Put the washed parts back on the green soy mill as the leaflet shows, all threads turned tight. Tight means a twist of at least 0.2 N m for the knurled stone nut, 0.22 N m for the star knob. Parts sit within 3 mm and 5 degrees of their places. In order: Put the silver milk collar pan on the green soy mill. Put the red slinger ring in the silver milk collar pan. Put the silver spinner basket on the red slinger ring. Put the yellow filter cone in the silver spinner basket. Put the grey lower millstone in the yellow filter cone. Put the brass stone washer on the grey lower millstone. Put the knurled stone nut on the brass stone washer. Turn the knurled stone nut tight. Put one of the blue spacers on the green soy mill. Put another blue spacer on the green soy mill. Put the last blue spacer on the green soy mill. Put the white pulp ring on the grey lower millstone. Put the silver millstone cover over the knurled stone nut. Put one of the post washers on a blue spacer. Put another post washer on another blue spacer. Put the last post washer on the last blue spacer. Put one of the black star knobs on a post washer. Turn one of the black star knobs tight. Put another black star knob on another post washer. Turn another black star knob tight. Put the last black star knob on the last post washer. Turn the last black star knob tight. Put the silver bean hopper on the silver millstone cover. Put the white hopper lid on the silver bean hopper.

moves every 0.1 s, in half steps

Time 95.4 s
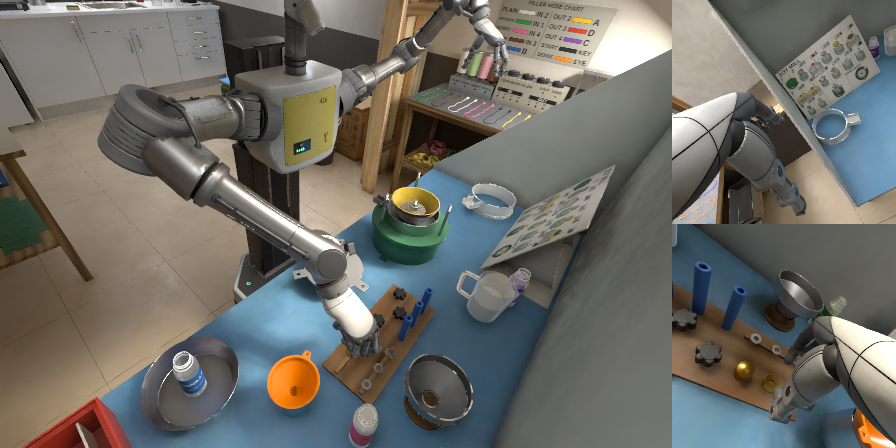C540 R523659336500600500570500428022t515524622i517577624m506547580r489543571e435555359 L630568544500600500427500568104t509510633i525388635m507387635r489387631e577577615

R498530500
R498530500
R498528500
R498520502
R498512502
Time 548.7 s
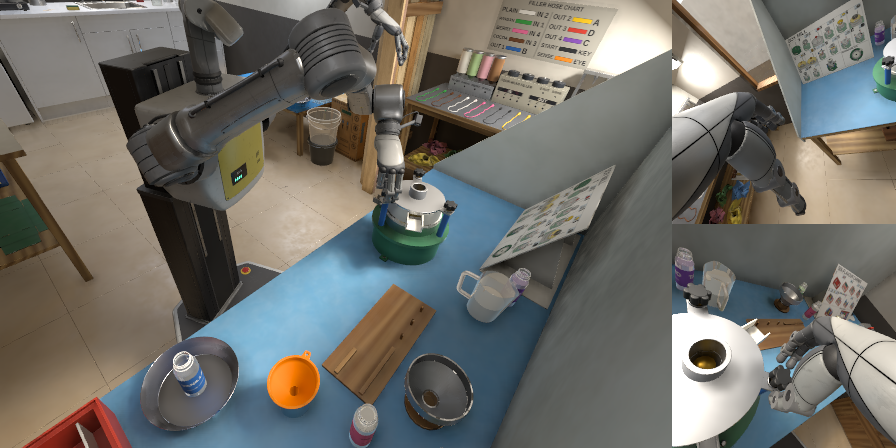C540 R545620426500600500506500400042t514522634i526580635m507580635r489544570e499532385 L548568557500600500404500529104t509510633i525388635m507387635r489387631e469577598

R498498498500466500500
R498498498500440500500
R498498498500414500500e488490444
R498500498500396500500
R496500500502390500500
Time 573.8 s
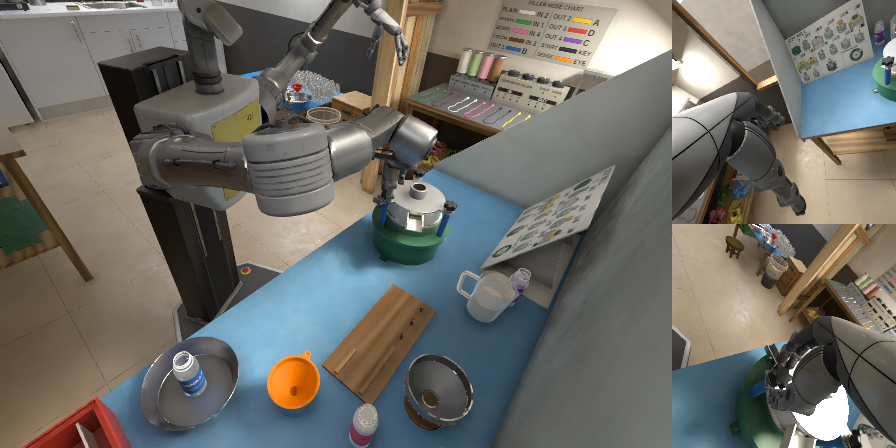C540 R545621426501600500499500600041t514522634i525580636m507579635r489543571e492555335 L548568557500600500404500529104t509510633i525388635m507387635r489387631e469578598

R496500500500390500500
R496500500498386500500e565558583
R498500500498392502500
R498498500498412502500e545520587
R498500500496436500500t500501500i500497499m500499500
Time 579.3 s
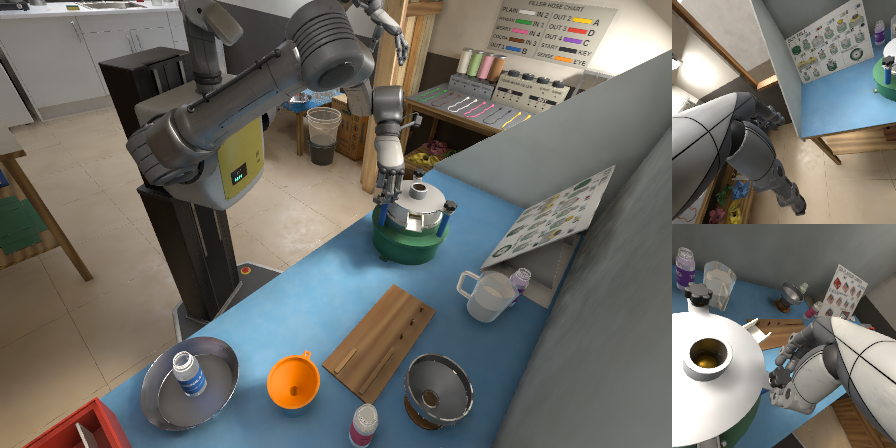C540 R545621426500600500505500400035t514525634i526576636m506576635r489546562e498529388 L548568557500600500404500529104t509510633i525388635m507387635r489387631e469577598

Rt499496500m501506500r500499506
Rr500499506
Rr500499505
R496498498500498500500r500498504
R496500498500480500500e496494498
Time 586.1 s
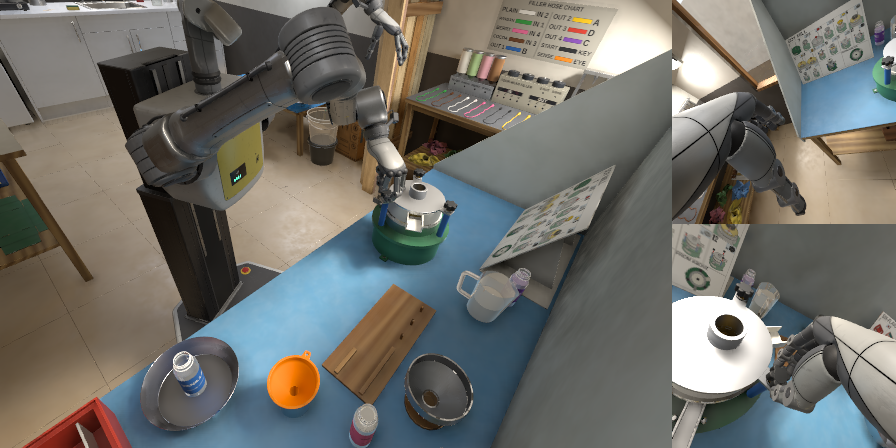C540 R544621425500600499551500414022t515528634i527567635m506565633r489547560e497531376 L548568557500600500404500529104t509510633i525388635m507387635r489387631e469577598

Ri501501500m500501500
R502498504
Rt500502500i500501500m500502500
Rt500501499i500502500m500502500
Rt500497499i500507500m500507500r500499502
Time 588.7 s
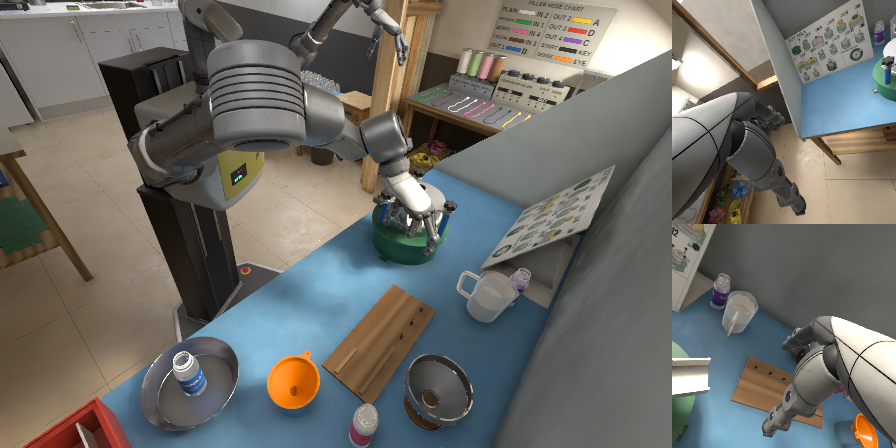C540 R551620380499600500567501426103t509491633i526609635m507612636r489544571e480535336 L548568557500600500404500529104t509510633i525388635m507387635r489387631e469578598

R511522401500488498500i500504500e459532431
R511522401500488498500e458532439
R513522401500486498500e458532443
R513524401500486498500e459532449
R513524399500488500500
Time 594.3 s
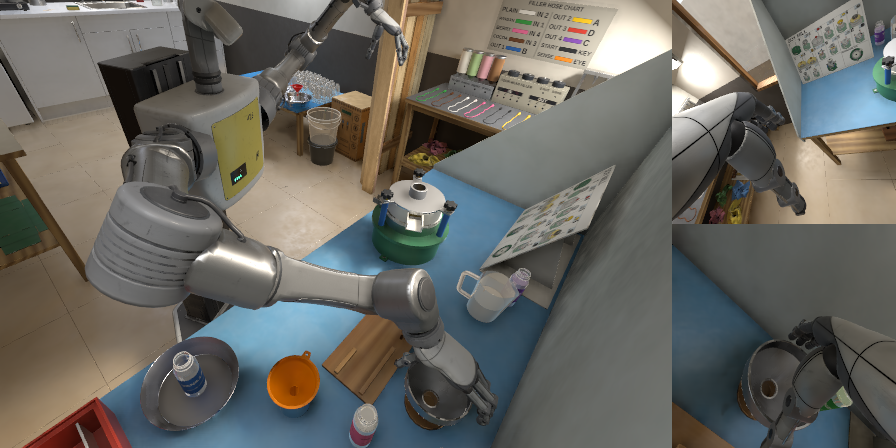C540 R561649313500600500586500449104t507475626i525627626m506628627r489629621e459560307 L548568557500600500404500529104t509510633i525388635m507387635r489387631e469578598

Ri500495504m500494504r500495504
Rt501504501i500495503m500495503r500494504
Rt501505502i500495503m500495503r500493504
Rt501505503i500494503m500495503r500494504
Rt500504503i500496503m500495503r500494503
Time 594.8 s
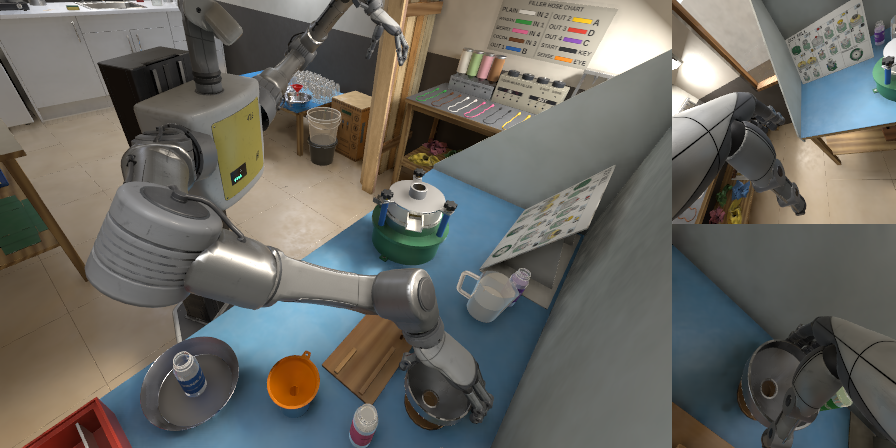C540 R561649313500600500586500449104t508483628i525619631m506619632r489619628e459560307 L548568557500600500404500529104t509510633i525388635m507387635r489387631e469578598

Ri500496503m500495503r500494503
Ri500501499m500495502r500494502
Rt500505501i500494502m500499500r500495501
Rt500513503i500489503m500498499
Rt500518504i499488503m500498500
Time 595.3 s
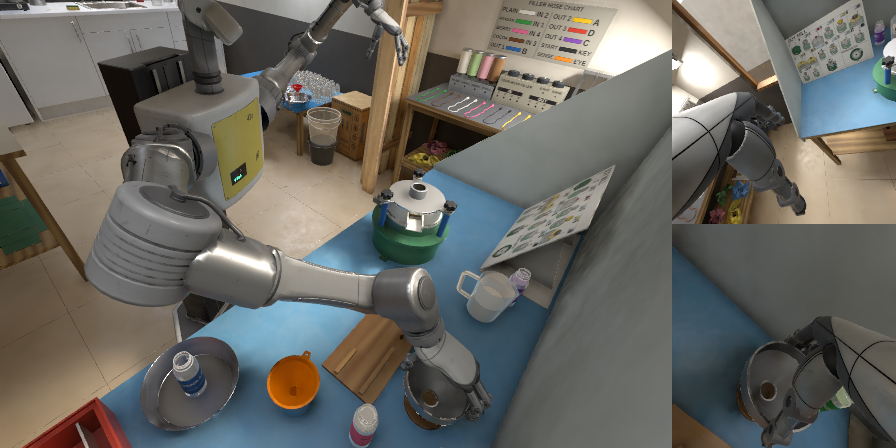C540 R561649313500600500586499449104t508484630i525618633m506615634r489612631e459560307 L548568557500600500404500529104t509510633i525388635m507387635r489387631e469578598

Rt500517503m500497500r500496501
Rt500517503i498487503m500496500
R498498498t500517503r500495501
R498494498t500518503i498486504m501495501
R498484498t500520503i498485504
R496472500t500520503i498484504m501494501
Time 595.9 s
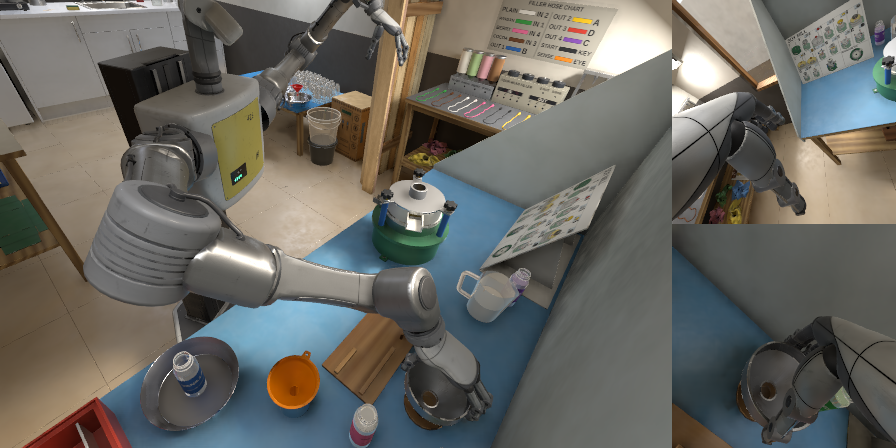C540 R561648313500600500586500449104t508486630i526618633m506615634r488612631e459559307 L548568557500600500404500529104t509510633i525388635m507387635r489387631e469578598

R496460500t499520504i498485504m500494501r501495501
R498454500t499520503i498486503
R498458500t499520503i498487503
R500464500t500521503i497487503
R498478500t499520503i497487503
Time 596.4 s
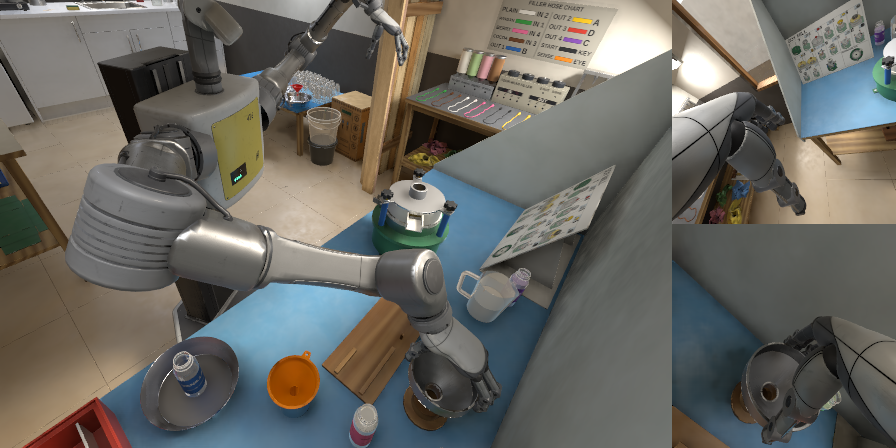C540 R561638313500600500586500449104t508486631i526616633m506615634r488612631e456555308 L548568557500600500404500529104t509510633i525388635m507387635r489387631e469578598

Rt499520503i497487503
Rt499520503i497487503
Rt499520503i497487503r502494501
R498494500t499520503i497487503
R498468500500498500500t499520503i497487503e499482508
R498438502t499520503i497487503e491468509
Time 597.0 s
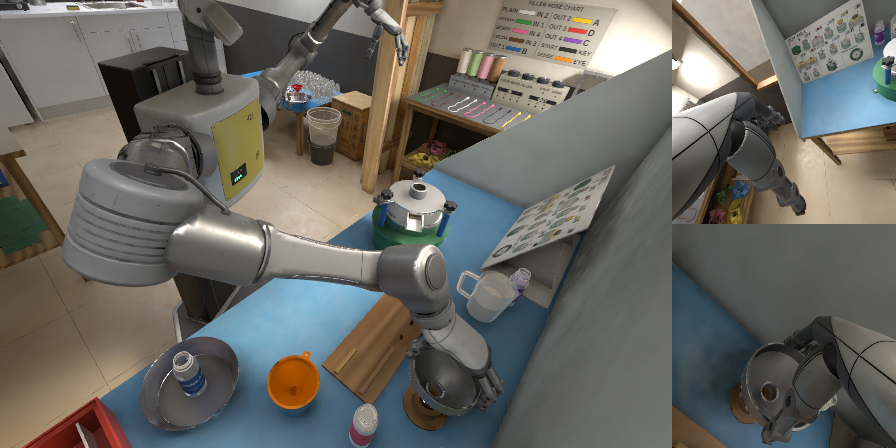C540 R561634313500600500586500449104t508486631i526616633m506615634r488612631e456553308 L548568557500600500404500529104t509510633i525388635m507387635r489387631e469578598

R498414516500498498500t499520503i497487503e489460513
R498404534t499520503i497487503e490458515
R500410556t499520503i497487503e500460520
R504422575500500498500t499520503i497487503e511462525
R504442591500498498500t499520503i497487503e521466528
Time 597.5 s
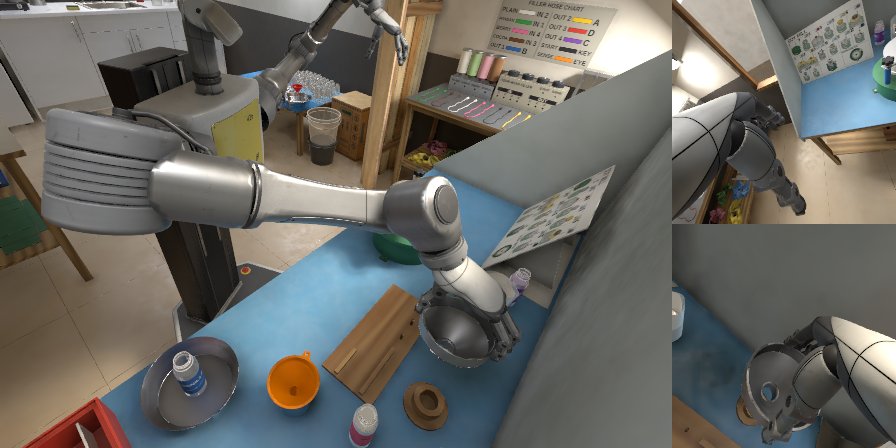C540 R561612325502600500586499450104t508486631i526616633m506615634r488612631e453542312 L548568557500600500404500529104t509510633i525388635m507387635r489387631e469578598

R503456599t499520503i496487503e527468531
R503468603502498500500t499519503i496487503e535472534
R503474605t499519503i496487503r503494501e536474536
R503474605502498498500t499519503i497487503e540474540
R503474605t499520503i497487503e539474544
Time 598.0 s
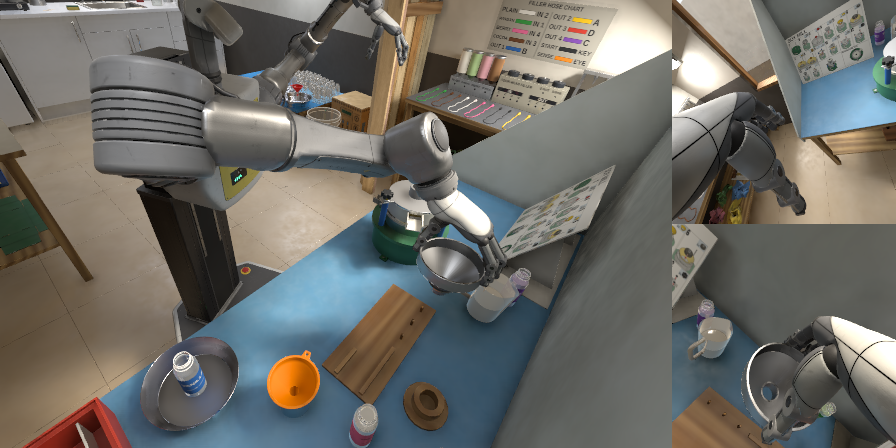C540 R563603353503600501587498451104t508485631i525616633m506615634r488612631e462534322 L548568557500600500404500529104t509510633i525388635m507387635r489387631e469578598

R503472605502498498500t499520503i496487503e541474549
R503474607t499519503i496487503e543474553
R503474605502498498500t498519503i496487503e542474559
R503474603t498519503i496487503
R503472605502498498500t498519503i496487503
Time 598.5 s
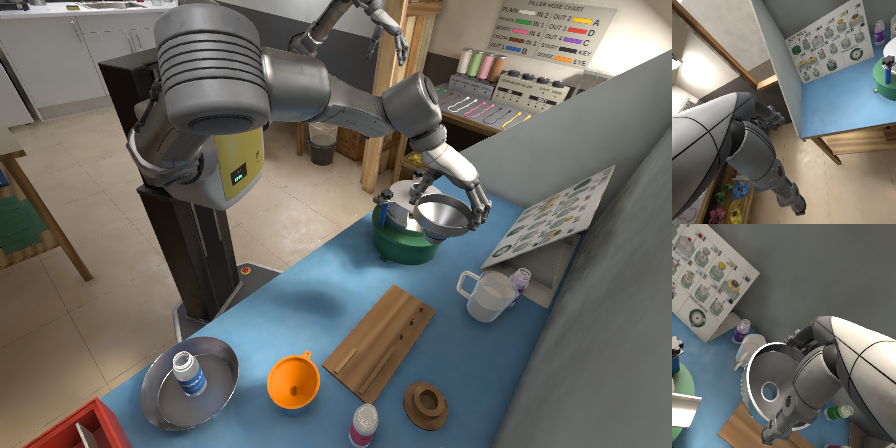C540 R565596382504600502588498452104t508485631i525616633m506615634r489612631e473527336 L548568557500600500404500529104t509510633i525388635m507387635r489387631e469578598

R503474605502498498500t498519503i496487503
R503474605t498519503i496487503r503493502e536478574
R503472605500498498500t498519503i496487503e534478580
R503472605500498498500t498519503i496487503e532482578
R503476603502498498500t498519503i496487503r503494501e532488578
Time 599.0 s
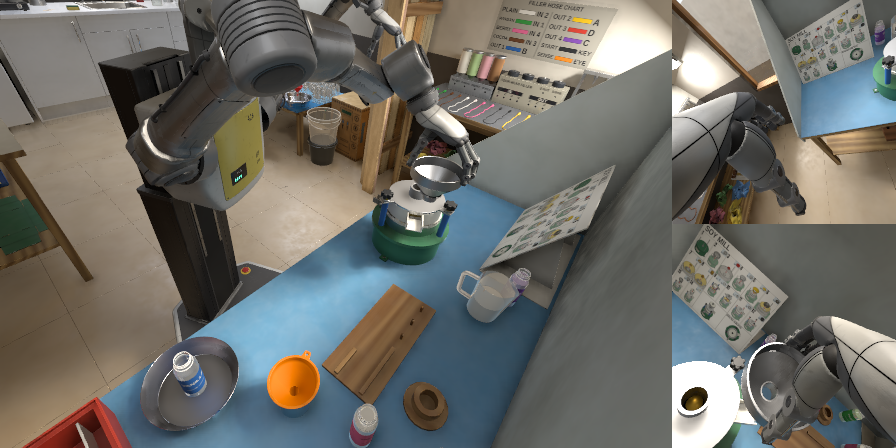C540 R567590412505600503588497453104t508485631i525616633m506615634r489612632e482521356 L548568558500600500404500529104t509510633i525388635m507387635r489387631e469577598

R503484603t498519503i496487503r503495501e532494580
R502498597502498496500t498519503i496487503e530500580
R500520574t498519503i496487503m501494501
R499538548t498519503i496487503r502494501
R500540522t498519503i496487503
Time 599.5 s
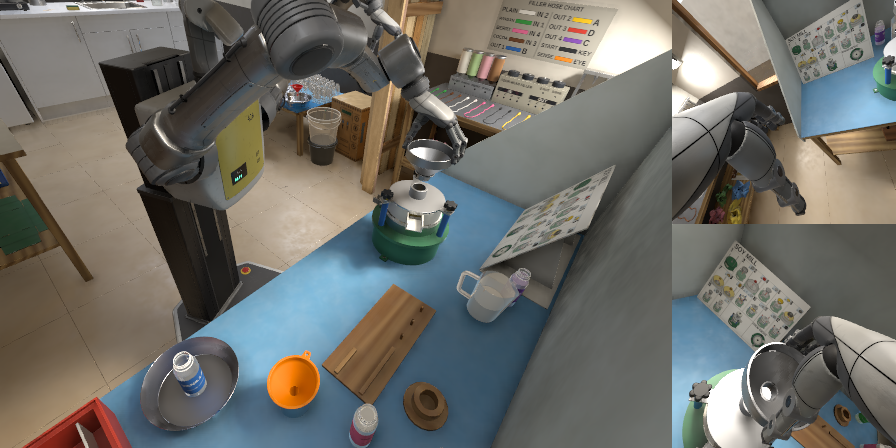C540 R569593435507600504589496454104t508485631i525617633m506616634r489613632e490521373 L548568558500600500404500529104t509510633i525388635m507387635r489387631e469577598

R498532504t498519502i496487503
R496516498t498519502i496487503
R496502498t498518502i496487503
Rt498518502i496487503
Rt498517502i496487503m501493500
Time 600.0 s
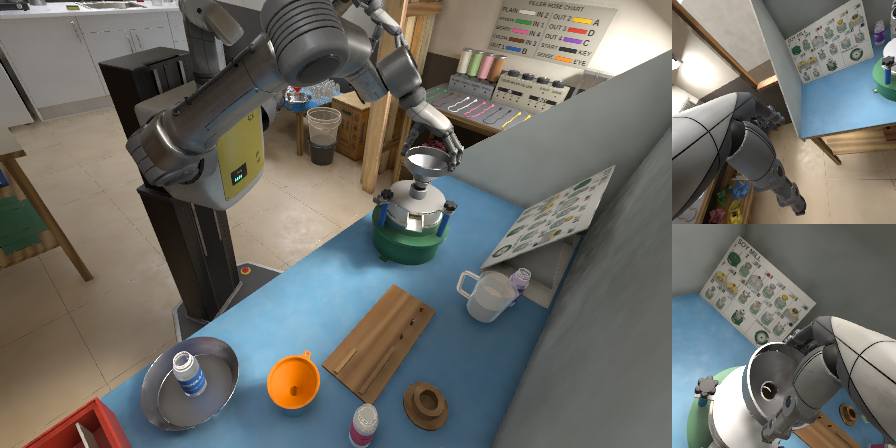C540 R569597435507600504589496454104t508487631i525617633m506616634r489613631e491523374 L548568557500600500404500529104t509510633i525388635m507387635r489387631e469577598

Rt498517502i496487503r502493502
R494496497t497517502i496487503
R492498497t497517502i496487503
R492502497t497517502i496487503
R496508498t497517502i496487503
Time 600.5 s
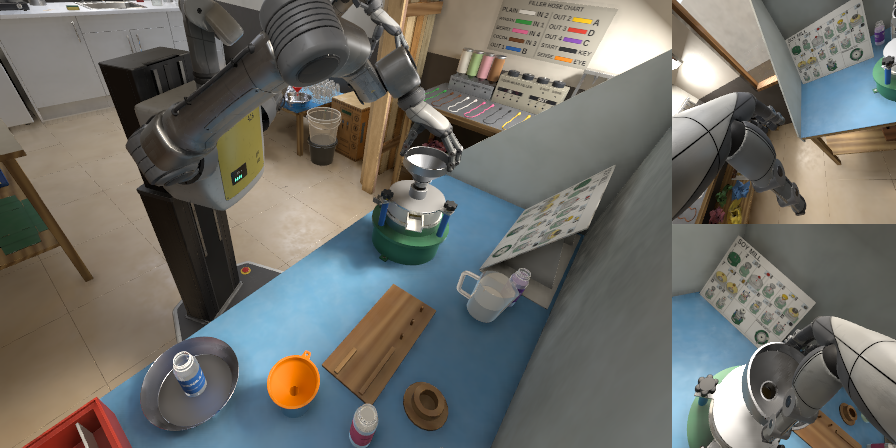C540 R568598435507600504589496454104t508486631i525617633m507616633r489613632e491523373 L548568557500600500404500529104t509510633i525388635m507387635r489387631e469577598

R498510498t497517502i496487503
R498508498t497517502
R496504498t497517502
R496504500t497516502
R496504500t497516502m500492501
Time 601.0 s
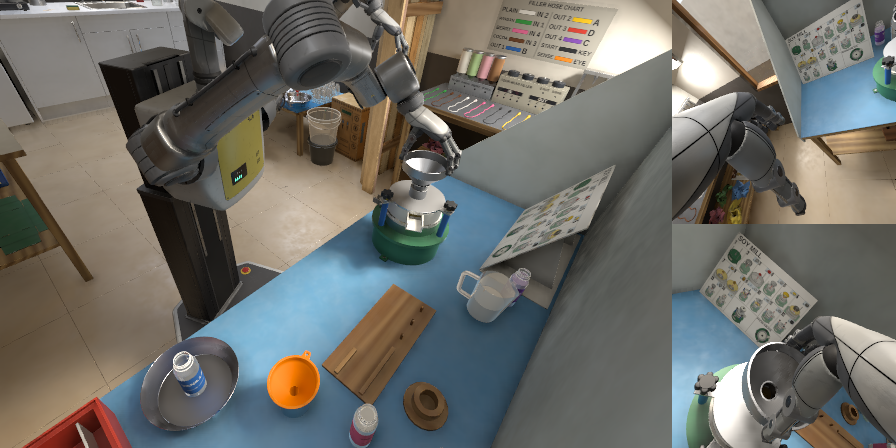C540 R568600435507600504589496454104t508486631i525617633m507616633r489613632e492524373 L548568557500600500404500529104t509510633i525388635m507387635r489387631e469577598

R498504498t497516502
Rt497516502i497487503
Rt497516502i497487503
Rt497516502i497486503r503493501
Rt497516502i497486503
R496498500t497516502i497486503
R496506500t497516502i497487503
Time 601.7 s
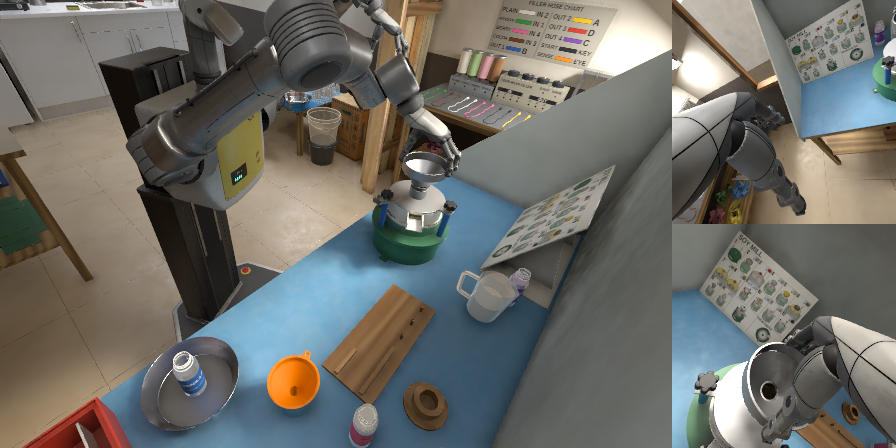C540 R568601435507600505589496454104t508486631i525617633m506616634r489613632e493525373 L548568557500600500404500529104t509510633i525388635m507387635r489387631e469577598

R496512498t497516502
R496512498t497516502i496486503
R498506500t497510502i497490503m500494501r502494501
R498502500t499504501i499497501m500498500r501498500
Rt500501500i500501500m500501500r500501500
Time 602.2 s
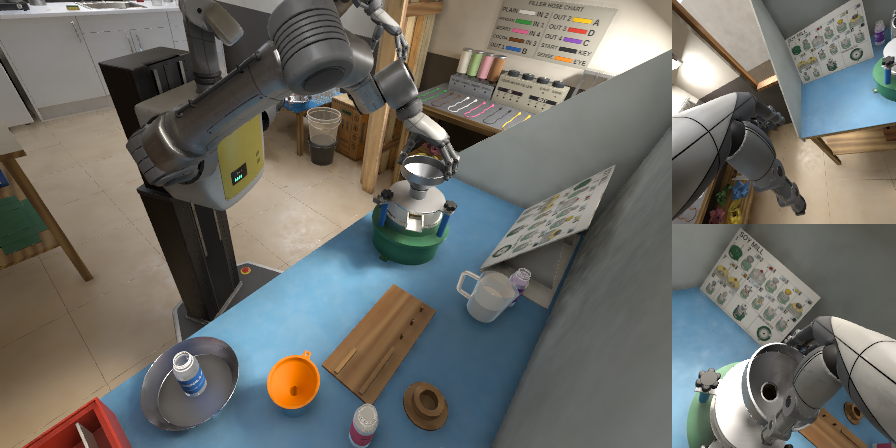C540 R569604435507600504589496454104t508484630i525616633m506616634r489613632e494526373 L548568557500600500404500529104t509510633i525388635m507387635r489387631e469577598

Rt500501500i500502499m500501499
R496498498t500501500i500502499m500502499r500502499
Rt500500499i500502499
Rt500498498i500507497m500503498r500503498
Rt499494496i499504496m500506496r500508495
Rt499490496i499511492m500509494r500507495
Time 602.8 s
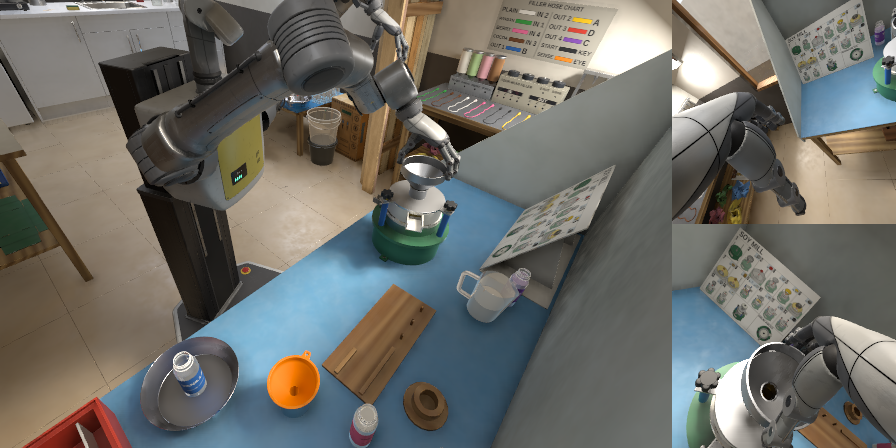C540 R568604435507600504589496454104t508482628i525622631m506620631r489618629e494526373 L548568557500600500404500529104t509510633i525388635m507387635r489387631e469577598

Rt499493498i500510493r500507495
Rt500497499i500504497m500503498r500506496
hold
Ri500497501
R496486498
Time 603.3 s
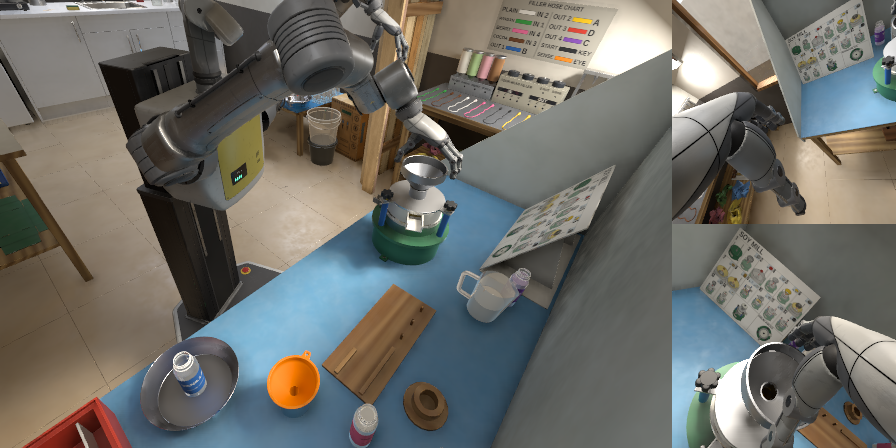C540 R568604435507600504589496454104t507476626i525627626m506627627r489627623e494526373 L548568557500600500404500529104t509510633i525388635m507387635r489387631e469577598

R496478498e493488505
R496482500
hold
R498498498
hold
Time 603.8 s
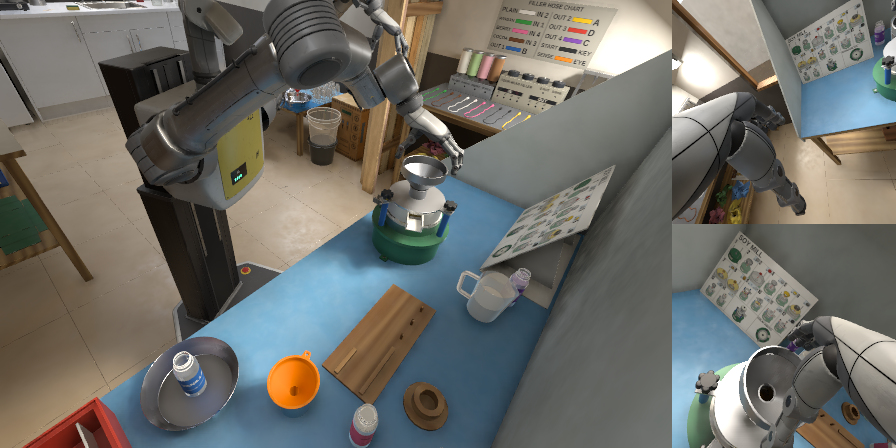C540 R568601435507600504589496454104t507476626i525627626m506627627r489627623e492524373 L548568557500600500404500529104t509510633i525388635m507387635r489387631e469577598

hold
hold
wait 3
Ri500499501
R496498498t500503502i500496504m500498502r499491503
Rt501508504i501492506m500493504r498455501
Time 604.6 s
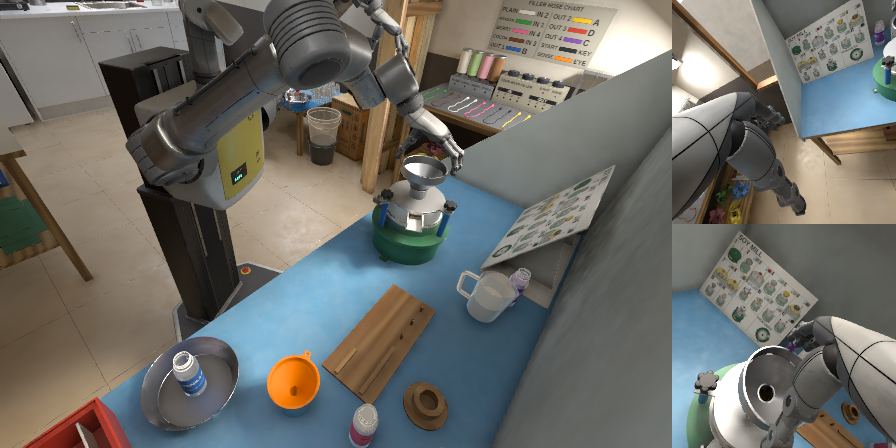C540 R568601435507600504589496454104t507477627i525625628m506626628r488621625e492524373 L548568557500600500404500529104t509510633i525388635m507387635r489387631e469577598

Rt502514506i501488507m500489507r499424476
Rt501512505i501488505m500489506r501432450
Ri500493503m501493504r501465454
Ri500498501r501492473
Ri500499501m500497502r501499490
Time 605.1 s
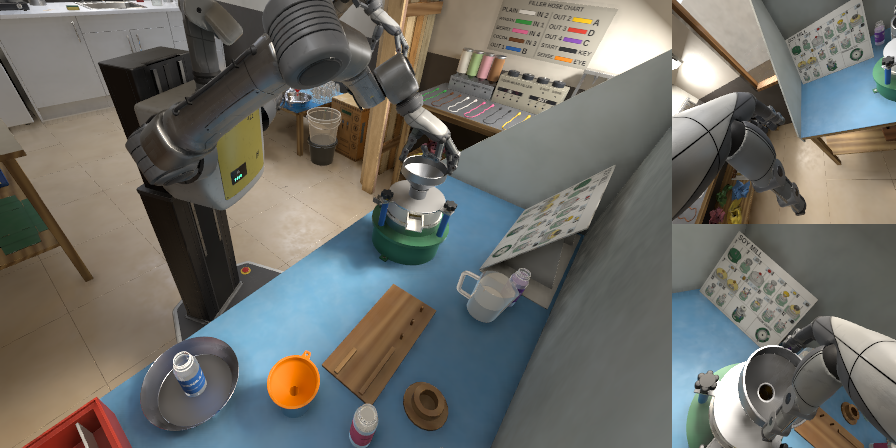C540 R568601435507600504589496454104t508488632i526613635m507615634r489543575e492524373 L548568557500600500404500529104t509510633i525388635m507387635r489387631e469577598

Rt501504501i500499500m500496501
R498486498m500496501
R496464496t501505502m500496501
R486458482t501505501i500500499m500499500
R470472461t500502501i500498499m500501500
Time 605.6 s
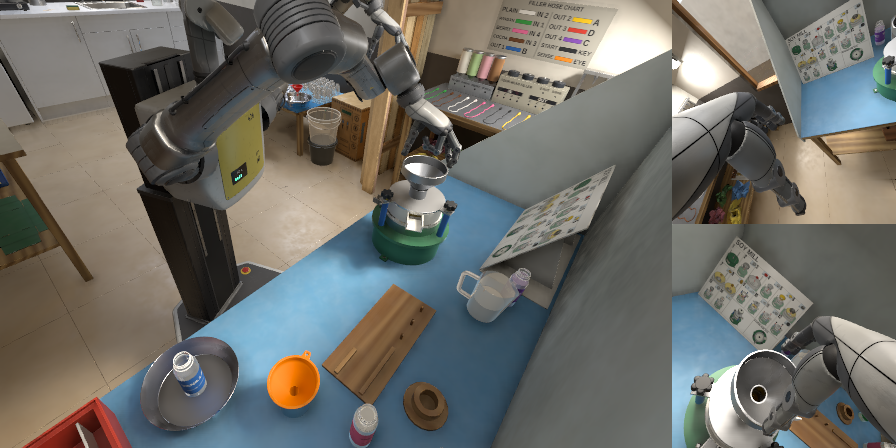C540 R566595433507600504589496454099t509493634i525606637m507612636r489543572e490522371 L548568558500600500404500529104t509510633i525388635m507387635r489387631e469577598

R456494437i500495499e468486444
R448514420i500494499e463492432
R444524418i500493499e466500426
R448524422t500499500i500492500e467506428
R455520435i500490500e470506442
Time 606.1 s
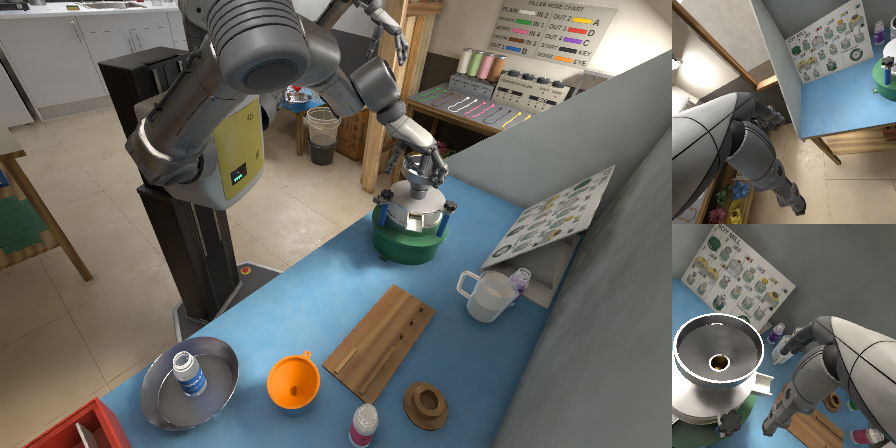C540 R553599412507600505589496454096t509492634i525595636m507612636r489543572e479520352 L548568557500600500404500529104t509510633i525388635m507387635r489387631e469577598

R465516452i500490500
R479508470t500498500i500489500
R491502487i500490500
Rt500509502i500499500m500495500r500501499
R498498500t500503501i500499500m500499500
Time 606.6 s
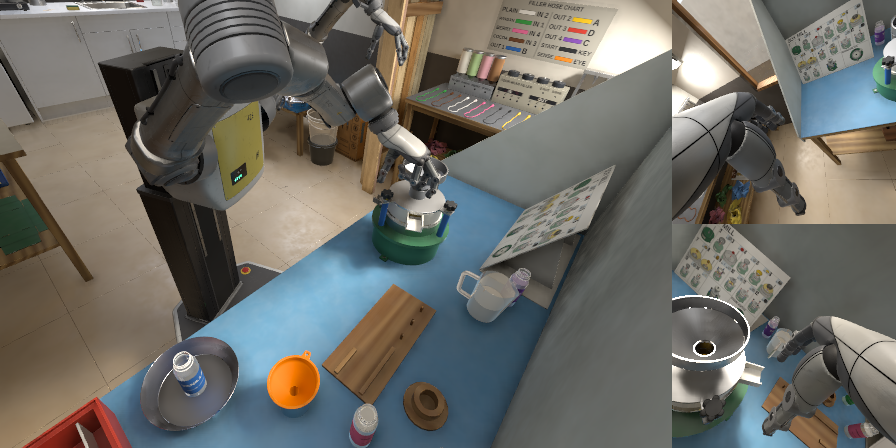C540 R550601407507600505589496454085t509495634i525583636m507610636r489543571e476521346 L548568557500600500404500529104t509510633i525388635m507387635r489387631e469577598

Rt501505500i500497500m500496500
R496498498t501505499m500495500
Rt501508500m500491500r500500501
Rt501509500m500490500
Rt502509500m500489500
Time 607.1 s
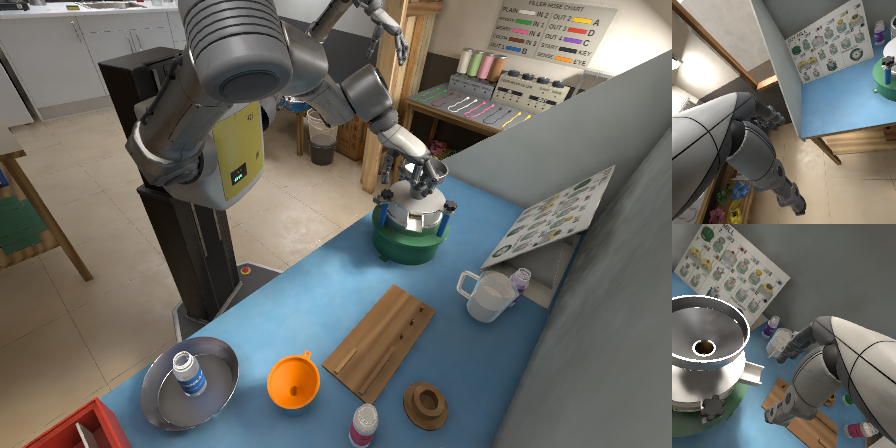C540 R549601407507600504589496454068t511505634i525579636m507599636r489544572e475521346 L548568557500600500404500529104t509510633i525388635m507387635r489387631e469577598

Rt501509500m500489500
Rt501509500m500489500 B499497500
Rt502509500m500489500 B495489500
Rt502510500m500489500 B490477500
Rt500506499i500497499m500497499r500500499 B485466500
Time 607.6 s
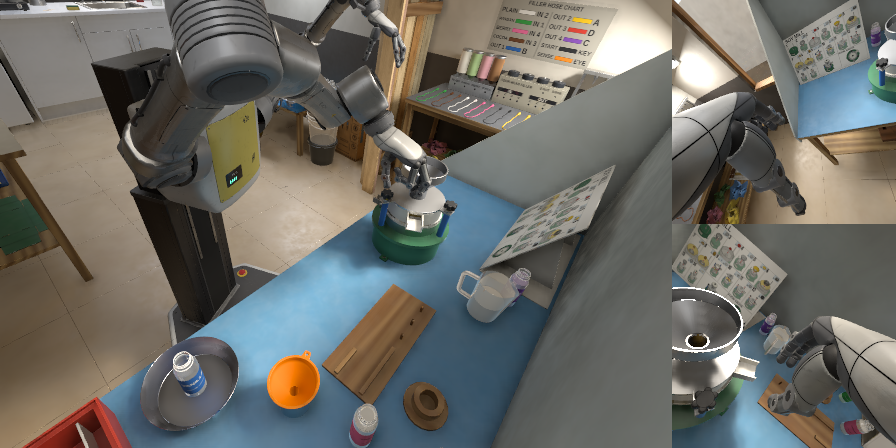C540 R545601402506600504589496454045t513520634i525579636m507582636r489544572e472521341 L544569553499600499404500529104t509510633i525388635m507387635r489387631e466577594

Rt500499500i501500500m500499500 B480456500
Rt500501500m500498500 B477449500
Rt500504500i500499500m500497500 B475445500
Rt501513498i499495499m500494498r500500498 B475444500
Rt500501500i500501500m500499500r500500501 B475445499
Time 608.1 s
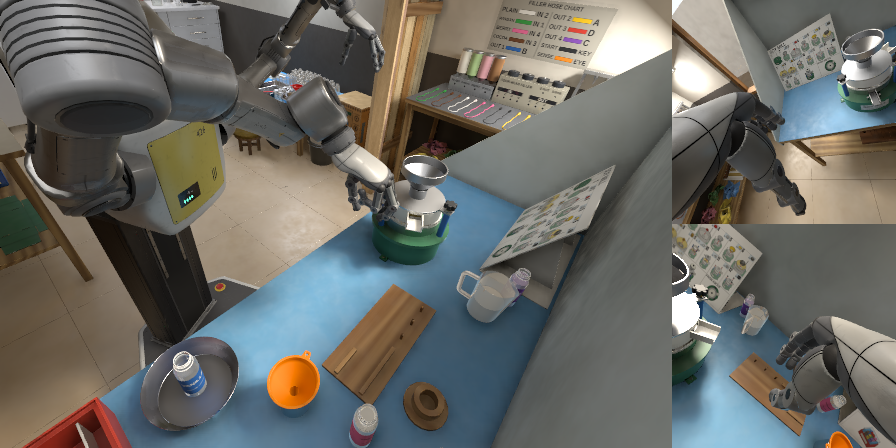C540 R524601378507600504589496454034t515527633i525576635m507578634r489544570e452521319 L522568528500600500404500529104t509510633i525388635m507387635r489387631e446577571

B477449499
Rm500502501 B480455500
B484464500
B488475500
B494486500
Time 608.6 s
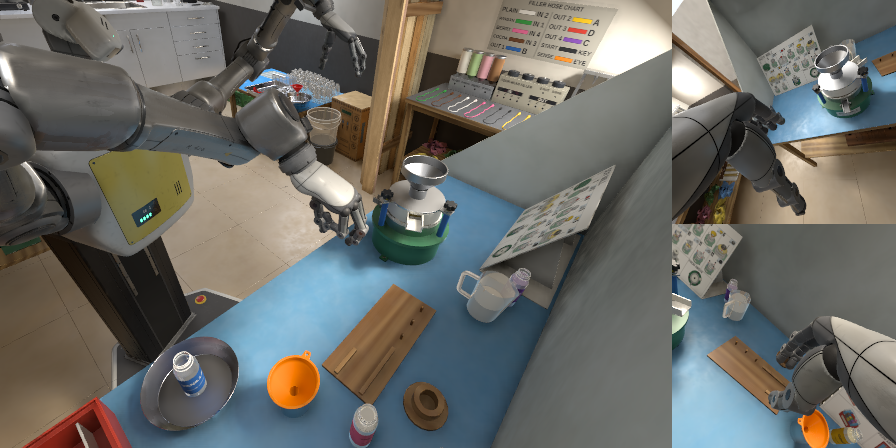C540 R509601361507600505589496454041t514522634i526579635m507580635r489544572e436521301 L507567511500600500404500529104t509510633i525388635m507387635r489387631e430577553

hold
hold
hold
hold
hold
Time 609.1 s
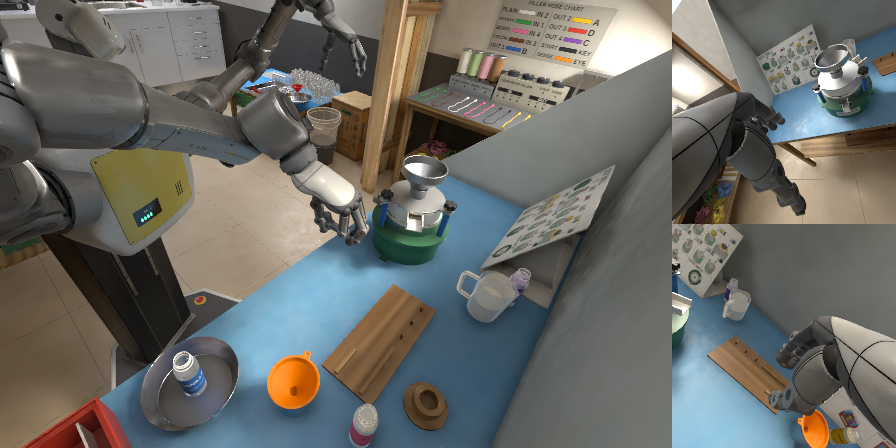C540 R509601361507600504589496454041t514522634i526579635m507580635r489544572e435521300 L508568512500600500404500529104t509510633i525388635m507387635r489387631e429578552

hold
hold
hold
hold
hold
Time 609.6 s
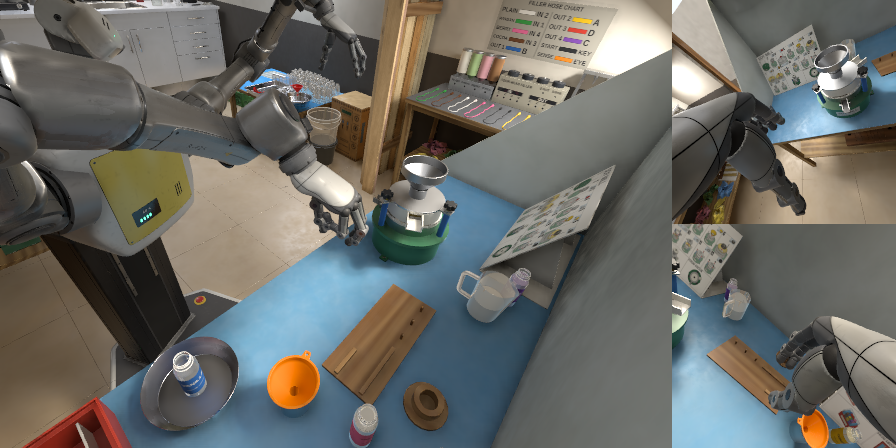C540 R509601361507600504589496454041t514522634i526579635m507580635r489544572e435521300 L508568511500600500404500529104t509510633i525388635m507387635r489387631e429577552

R492484481500502500500
R488472461500506500500
R481484436500508500500
R473502415500510500500
R468514400500512502500e452514441
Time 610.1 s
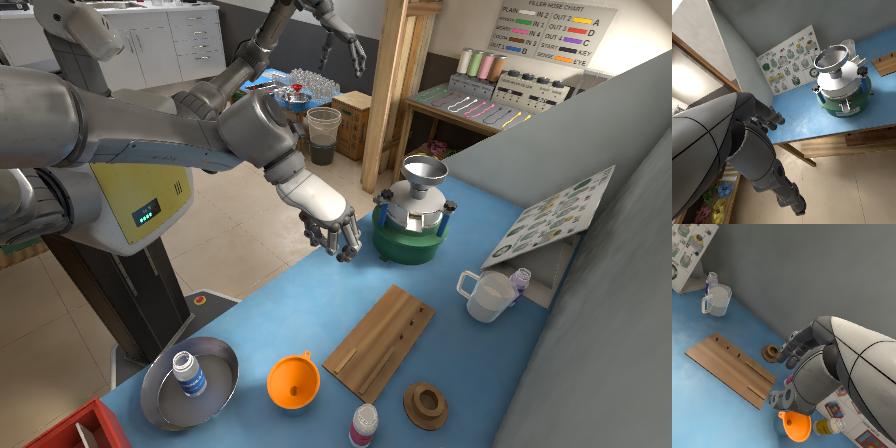C540 R505599346507600504586496448041t514522634i526579635m507580635r489544572e427522291 L508568511500600500404500530104t509510633i525388635m507387635r489387631e429577552

R469516398500512502500e448516442
R468514400498512502500e446522442
R466516400498512502500e444528442
R465516398498510500500e440530443
R465516398500512502500e436532445
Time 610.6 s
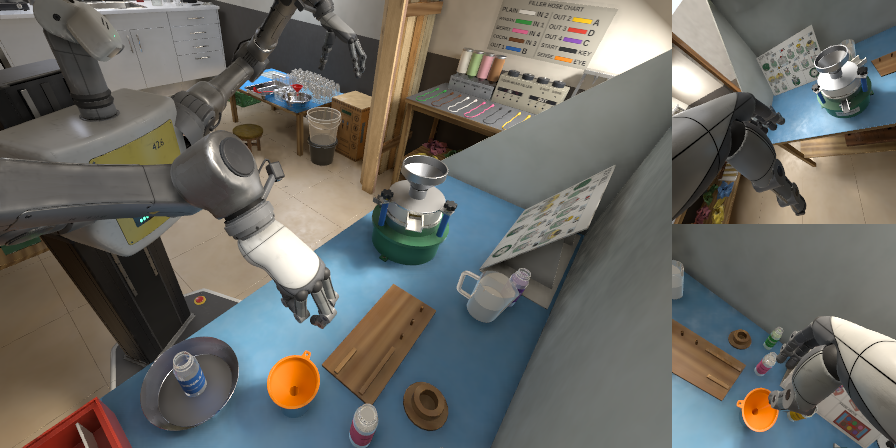C540 R496603318506600503580497440041t514522634i526579635m507580635r489544572e410528274 L508568511500600500404500530104t509510633i525388635m507387635r489387631e429577552

R463516399500512502500e435534453
R463516399498512502500e432536455
R460516401498510502500e432536459
R460516401498510500500e429538464
R458516401500512500500e429540468
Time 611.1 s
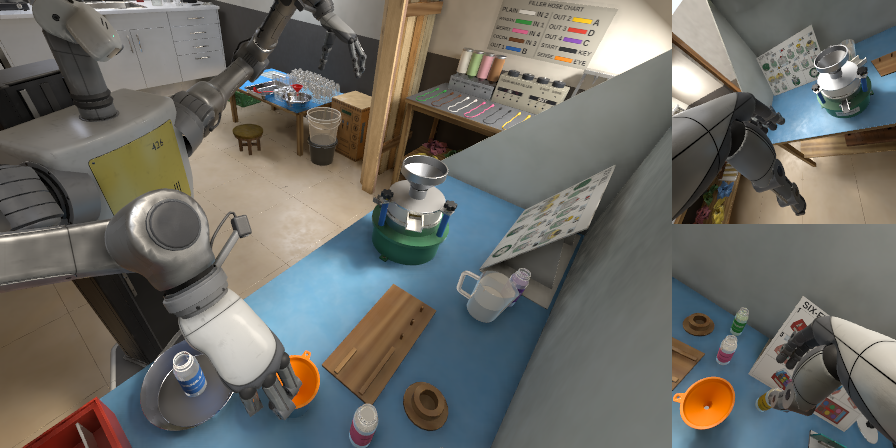C540 R485608291506600502573497432041t514522634i526579635m507580635r489544572e390539262 L508568511500600500404500529104t509510633i525388635m507387635r489387631e429578552

R456516401500512502500e427540472
R456514403498510502500e432538479
R456516403498512502500e433538483
R458516403500512500500e437538487
R456516403500510500500
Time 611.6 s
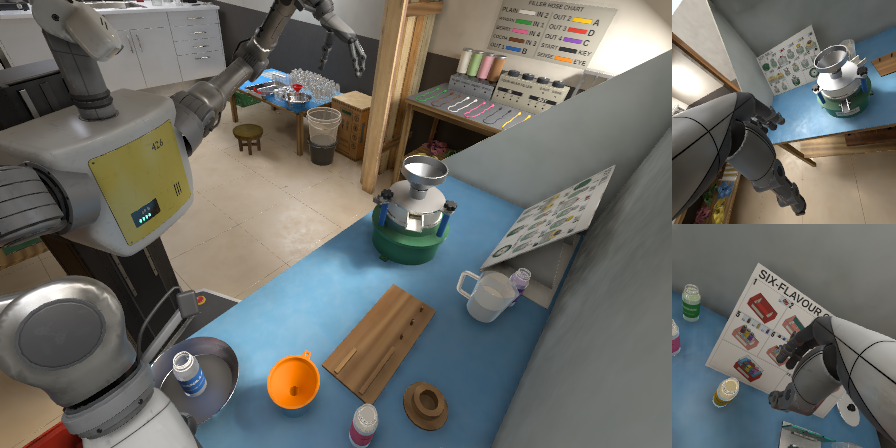C540 R474613264505600502565498424041t514522634i526579635m507580635r489544572e370550256 L508568511500600500404500530104t509510633i525388635m507387635r489387631e429578552

R456514405498510502500
R456514405498512502500
R456514405498512500500
R454516405498512500500
R454516405498512502500
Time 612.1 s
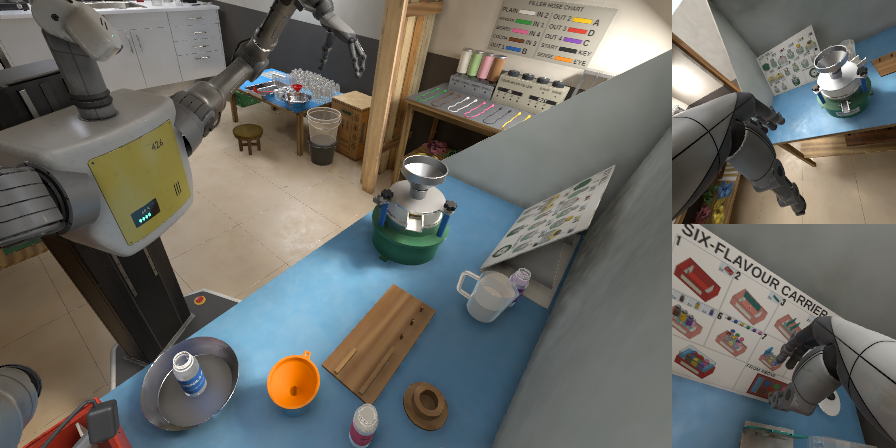C540 R461617238504600501557498418041t514522634i526579635m507580635r489544572e356559256 L508568511500600500404500530104t509510633i525388635m507387635r489387631e429577552

R454516405500512502500
R454516405500512500500
R454516405498512500500
R454516405498512502500
R454514407498510502500
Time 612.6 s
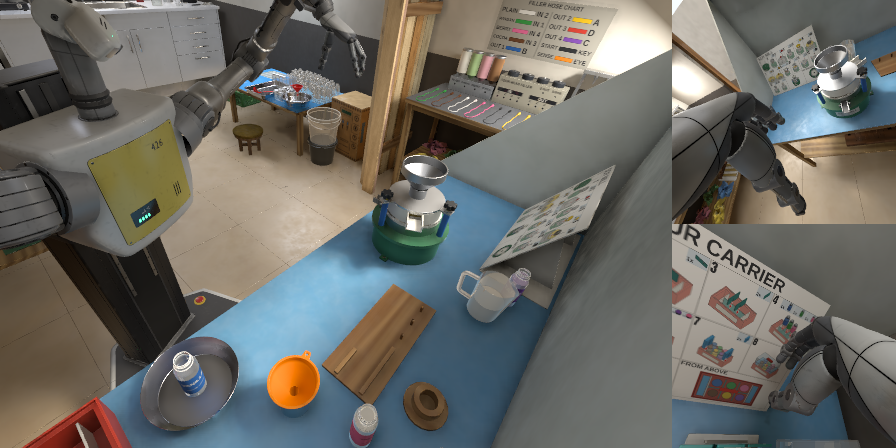C540 R449622212502600501548500412042t514522634i526579635m507580635r489544572e349562257 L508568511500600500404500529104t509510633i525388635m507387635r489387631e429577552

R454514405498512500500
R456516405498512500500
R456516407500512500500
R456516407498512502500
R456522407498512502500
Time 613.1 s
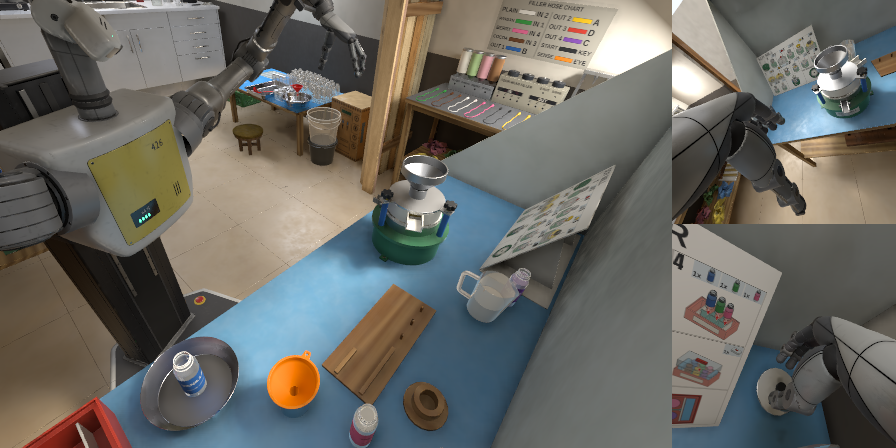C540 R436627186501600501538500408042t514522634i526579635m507580635r489544572e350562257 L508568511500600500404500529104t509510633i525388635m507387635r489387631e429577552

R457532411498512500500
R460548419498512500500
R467562430498512502500
R477578451498512502500
R487584472498510500500e542522486
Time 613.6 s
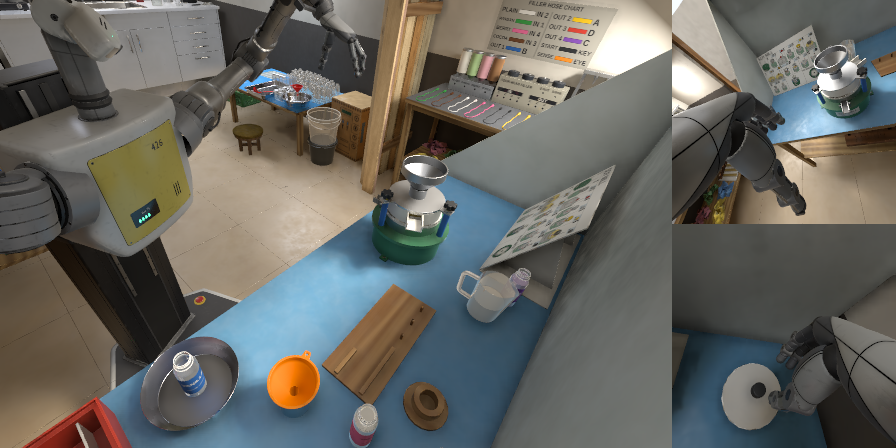C540 R427644167500600500528500404042t514522634i526580635m507580635r489544572e362562254 L508568511500600500404500529104t509510633i525388635m507387635r489387631e429577552

R493570491498508500500e527524489
R496550502500506500500
R500524504
hold
hold
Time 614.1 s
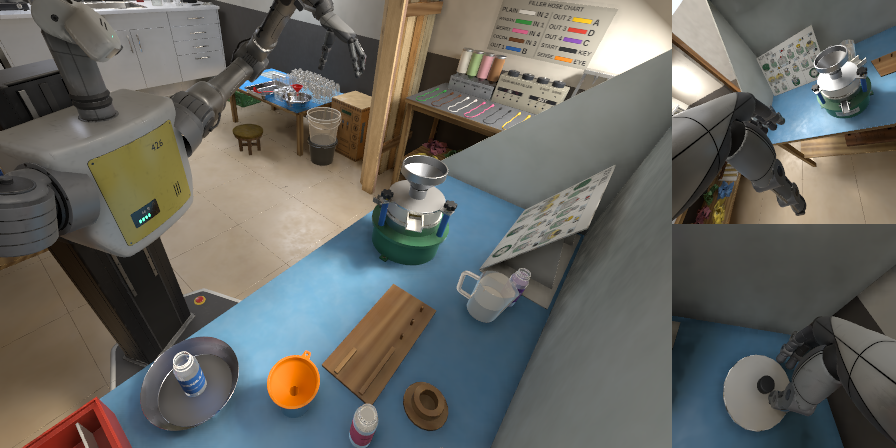C540 R427653167500600500525500403042t514522634i526579635m507580635r489544572e366566252 L508568511500600500404500530104t509510633i525388635m507387635r489387631e429578552

hold
R498498502
hold
R500498504
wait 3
R500508502
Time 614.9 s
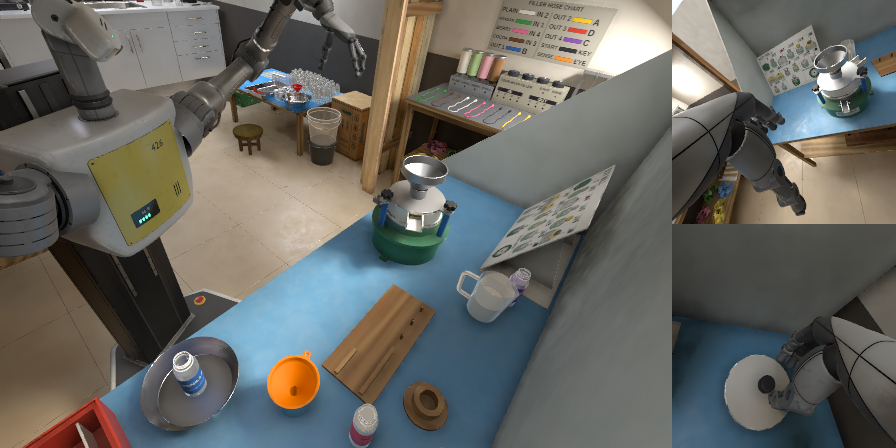C540 R427653167500600500525500403042t514522634i526579635m507580635r489544572e366565252 L508568511500600500404500529104t509510633i525388635m507387635r489387631e429577552

R502520502
R502528500
R500530500498502502500
R498528502
R498526502500500500500
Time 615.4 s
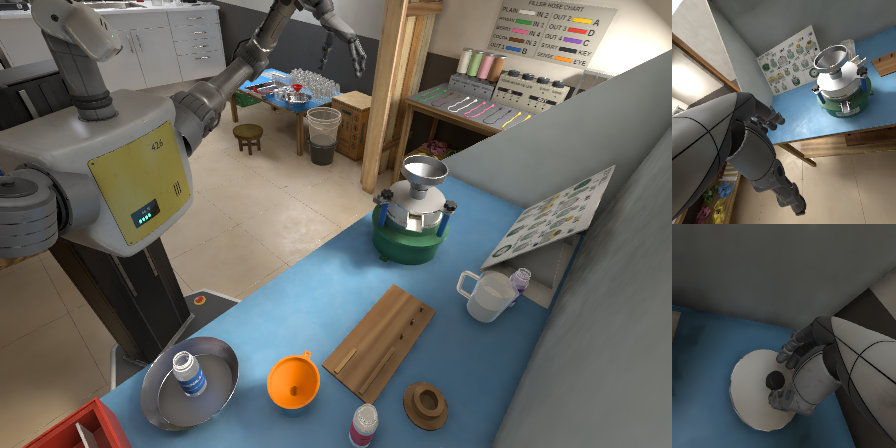C540 R427661167499600500524500403042t514522634i526580635m507580635r489544572e369568251 L508568511500600500404500529104t509510633i525388635m507387635r489387631e429577552

R498518500
R498512502
R500506502
R500502502
hold
